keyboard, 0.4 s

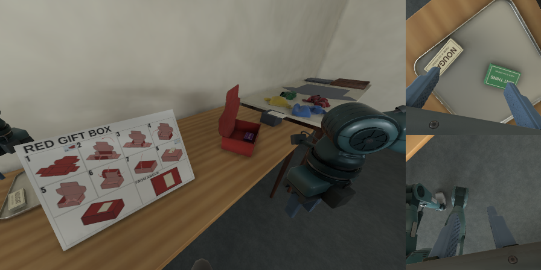R 220 305 176, 0 100 1, 96 0 27, 39. L -645 343 353, -17 99 4, 16 -1 99, 92. Base. Camera 1245, 0 53 85, 100 0 0

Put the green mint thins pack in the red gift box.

B -8 30 -5.9
